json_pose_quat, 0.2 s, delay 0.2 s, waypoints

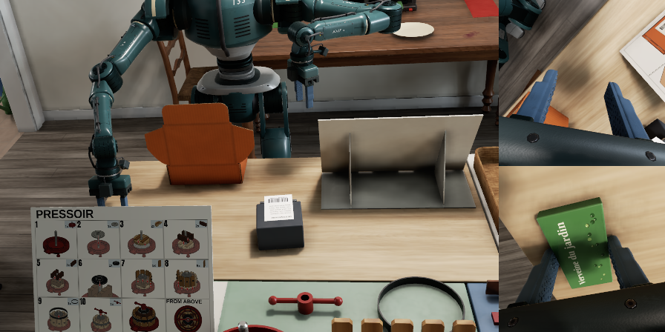R 642 -288 17, 24 0 -97, 0 100 0, 54. L 330 260 213, 0 0 -100, 87 50 0, 53. Base. Camera 1997 341 1021, -84 -14 -52, -10 99 -9
{"right": {"position": [0.642, -0.288, 0.017], "rotation": [0.121, 0.002, 0.993, 0.000], "gripper": 0.054}, "left": {"position": [0.330, 0.260, 0.213], "rotation": [0.000, 0.499, 0.867, 0.002], "gripper": 0.053}, "base": [0.000, 0.000, 0.000]}

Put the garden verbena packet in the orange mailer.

{"right": {"position": [0.642, -0.288, 0.047], "gripper": 0.047}, "left": {"position": [0.329, 0.261, 0.213], "rotation": [0.003, 0.501, 0.865, 0.002]}}
